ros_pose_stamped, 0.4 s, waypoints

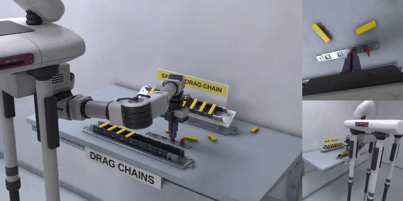R 654 -193 886, 0 0 -100, 21 -98 0, 4. Base. Camera -524 -1319 1674, 63 68 -37, 74 -67 4
pose: {position: {x: 0.6542, y: -0.1935, z: 0.8857}, orientation: {x: 0.995, y: 0.104, z: 0.001, w: 0.001}}
gripper: {position: 0.0038}
base: {forward: 0.0000, left: 0.0000, turn_left: 0.000}

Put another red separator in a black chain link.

pose: {position: {x: 0.6327, y: -0.1875, z: 0.9257}, orientation: {x: 0.995, y: -0.096, z: 0.001, w: 0.002}}
gripper: {position: 0.0000}
base: {forward: -0.0003, left: -0.0003, turn_left: 0.000}
